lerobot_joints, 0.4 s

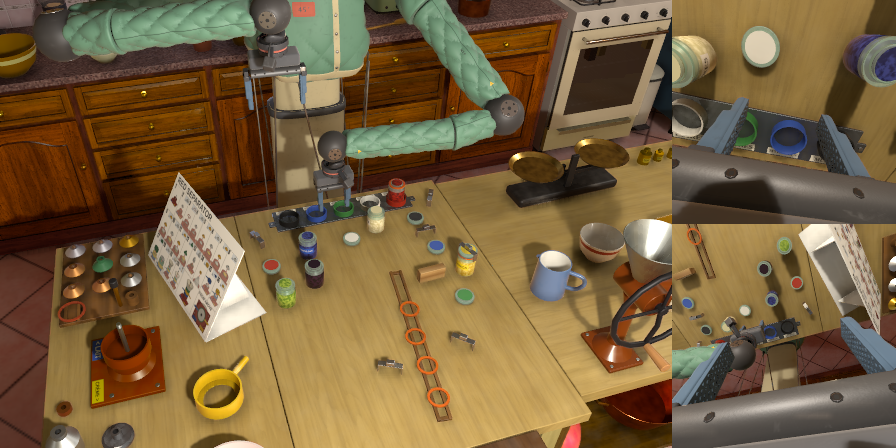R joints 96 53 -82 125 -80 98 -107, 612 -193 578, 0 0 -100, 0 -100 0, 110. L joints 53 29 -95 121 50 -88 98, 459 -27 121, 0 0 -100, 7 -100 0, 70. Torso joints 940. Base. Camera 1899 -336 1297, -74 16 -65, 22 98 0
{"right_j1.pos": 95.8, "right_j2.pos": 52.9, "right_j3.pos": -81.7, "right_j4.pos": 125.2, "right_j5.pos": -80.0, "right_j6.pos": 98.5, "right_j7.pos": -106.7, "right_grip.pos": 100, "left_j1.pos": 53.4, "left_j2.pos": 29.0, "left_j3.pos": -95.2, "left_j4.pos": 121.5, "left_j5.pos": 50.5, "left_j6.pos": -88.1, "left_j7.pos": 98.5, "left_grip.pos": 64, "t1.pos": 940.3, "forward.pos": 0.0, "left.pos": 0.0, "turn_left.pos": 0.0}

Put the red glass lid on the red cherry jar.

{"right_j1.pos": 95.8, "right_j2.pos": 52.8, "right_j3.pos": -81.7, "right_j4.pos": 125.2, "right_j5.pos": -80.0, "right_j6.pos": 98.5, "right_j7.pos": -106.6, "right_grip.pos": 100, "left_j1.pos": 54.9, "left_j2.pos": 17.0, "left_j3.pos": -93.1, "left_j4.pos": 109.0, "left_j5.pos": 53.4, "left_j6.pos": -88.6, "left_j7.pos": 97.2, "left_grip.pos": 64, "t1.pos": 940.6, "forward.pos": 0.3, "left.pos": -0.1, "turn_left.pos": 0.0}
